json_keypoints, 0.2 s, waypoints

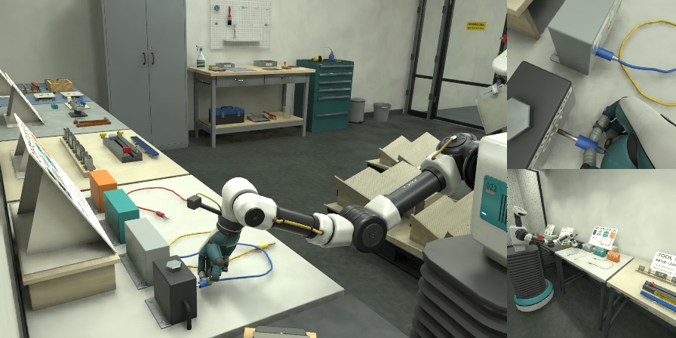R 706 -184 33, 23 54 -81, 19 -84 -50, 3, tips 17 34 106, 18 57 108, 6 45 63, -10 43 56, -22 42 50. Base. Camera 903 671 612, -31 -90 -32, -95 32 3
{"arm": {"points": [678.2, -248.7, 130.5, 703.7, -174.5, 39.0, 708.1, -193.6, 27.6], "thumb": [17.5, 33.8, 106.5], "index": [18.4, 57.4, 108.4], "middle": [6.4, 45.4, 62.6], "ring": [-9.9, 43.1, 56.0], "little": [-22.2, 42.5, 50.4]}, "base": [0.0, 0.0, 0.000]}

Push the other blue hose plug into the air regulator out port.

{"arm": {"points": [684.7, -246.4, 129.6, 714.5, -173.6, 38.5, 718.4, -190.4, 28.4], "thumb": [19.2, 47.4, 99.0], "index": [21.3, 44.7, 100.4], "middle": [6.4, 45.4, 62.7], "ring": [-10.0, 43.2, 56.1], "little": [-21.8, 42.5, 50.4]}}
